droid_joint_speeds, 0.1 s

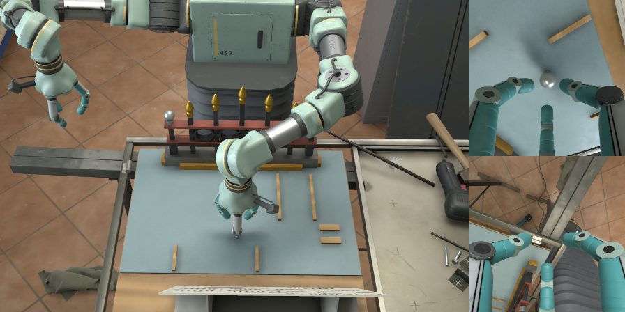R joints 133 73 -108 110 -122 136 -8, 377 -423 246, 0 0 -100, -99 10 0, 46, tips 0 -31 147, 27 16 147, -27 16 147. L joints 101 6 -106 67 -104 97 30, 576 4 98, 0 -1 -100, 100 2 0, 38, tips 0 27 146, 23 -14 147, -24 -14 147. Torso joints 385. Base. Camera 1276 20 1186, -64 -2 -77, -4 100 0

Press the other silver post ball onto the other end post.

[0.00, 0.00, 0.00, 0.00, 0.00, 0.00, 0.00, 0.68, 0.000, 0.000, 0.000, 0.000, 0.000, 0.000, 0.000, 0.000, 0.000, -0.07, 0.00, -0.01, 0.04, -0.03, -0.07, 0.07, 0.73, 0.000, 0.000, 0.000, 0.000, 0.000, 0.000, 0.000, 0.000, 0.000, 0.000, 0.000, 0.000, 0.00]
